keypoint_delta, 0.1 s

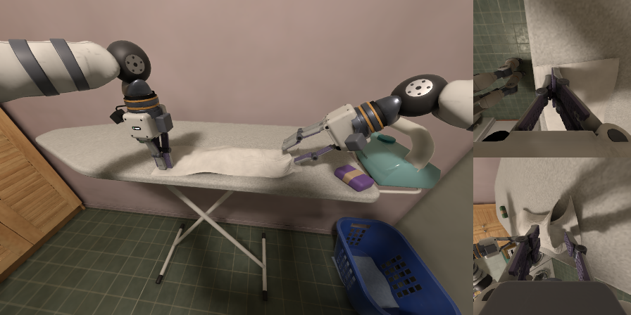R 155 225 350, -69 67 28, 62 74 -25, 45. L -197 256 336, 0 100 0, 14 0 99, 0. Camera 1154, 0 57 82, 100 0 0

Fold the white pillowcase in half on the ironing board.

R493501503 L500502500500500505499500496
